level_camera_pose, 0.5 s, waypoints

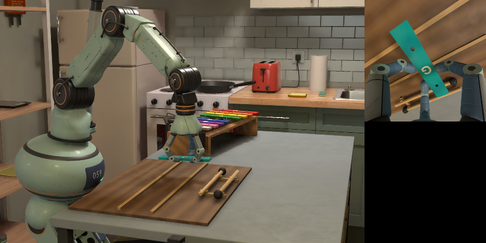R 12 423 1586, 2 100 4, 98 -3 19, 38, tips 0 -27 132, 24 14 132, -23 12 131. Base. Camera 483, 0 19 98, 100 1 0
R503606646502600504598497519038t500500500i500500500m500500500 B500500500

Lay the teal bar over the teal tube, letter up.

R510594675502600503599498515023t500502499i492496497m505501499
